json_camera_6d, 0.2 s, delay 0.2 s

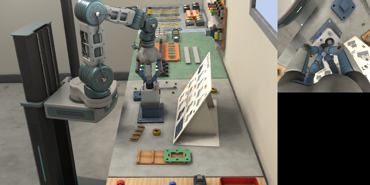R 50 -64 1745, 5 89 45, 100 -2 -8, 13, tips 0 -16 156, 15 0 156, 0 16 156, -16 0 156. Base. Camera 1713, -5 -90 -44
{"arm": {"position": [0.050, -0.064, 1.745], "rotation": [0.061, -0.450, 0.891, 0.997, -0.020, -0.078], "gripper": 0.013, "thumb": [0.000, -0.016, 0.156], "index": [0.015, 0.000, 0.156], "middle": [0.000, 0.016, 0.156], "ring": [-0.016, 0.000, 0.156]}, "base": [0.000, 0.000, 0.000]}

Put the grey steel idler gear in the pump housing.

{"arm": {"position": [0.050, -0.055, 1.750], "rotation": [0.061, -0.450, 0.891, 0.997, -0.020, -0.079], "gripper": 0.000, "thumb": [0.000, -0.008, 0.153], "index": [0.004, -0.001, 0.150], "middle": [0.000, 0.003, 0.150], "ring": [-0.004, -0.001, 0.149]}, "base": [0.000, 0.000, 0.000]}
